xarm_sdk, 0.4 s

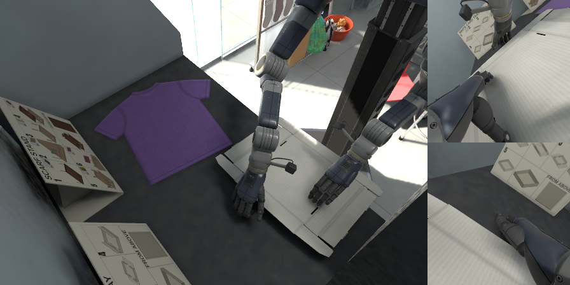R 614 86 770, -11 19 -97, 98 17 -8, 0, tips 65 95 79, 23 80 105, 5 84 111, -13 78 106, -32 69 91. L 400 189 769, 20 0 -98, -98 0 -20, 96, tips 15 36 106, 21 -130 107, 4 -130 109, -13 -131 105, -30 -124 84. Base. Camera 970 356 1738, -34 -47 -82, -77 64 -4
right.set_servo_cartesian([614.5, 85.7, 769.7, -175.3, -12.2, 98.9])
right.set_gripper_position(0)
right.move_thumb(64.6, 95.5, 79.5)
right.move_index(23.0, 80.5, 105.1)
right.move_middle(5.0, 83.8, 111.2)
right.move_ring(-13.0, 78.2, 106.0)
right.move_little(-31.5, 68.7, 91.4)
left.set_servo_cartesian([399.7, 188.7, 768.8, -168.4, 0.1, -89.9])
left.set_gripper_position(850)
left.move_thumb(14.9, 36.3, 105.9)
left.move_index(21.1, -130.1, 107.1)
left.move_middle(4.1, -129.9, 108.5)
left.move_ring(-12.9, -131.0, 104.7)
left.move_little(-30.4, -124.3, 84.3)
base.move(0.0, 0.0, 0.0)

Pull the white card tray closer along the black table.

right.set_servo_cartesian([609.5, 83.7, 769.1, -175.2, -12.1, 105.4])
right.move_index(23.3, 79.9, 105.3)
right.move_middle(5.0, 83.7, 111.1)
right.move_ring(-13.0, 78.2, 105.6)
right.move_little(-31.4, 68.7, 91.8)
left.set_servo_cartesian([399.8, 189.7, 767.3, -168.1, 0.1, -89.9])
left.move_thumb(15.0, 36.2, 106.1)
left.move_index(21.1, -129.7, 107.3)
left.move_middle(4.2, -130.1, 108.5)
left.move_ring(-12.9, -131.1, 104.6)
left.move_little(-30.6, -124.9, 83.4)
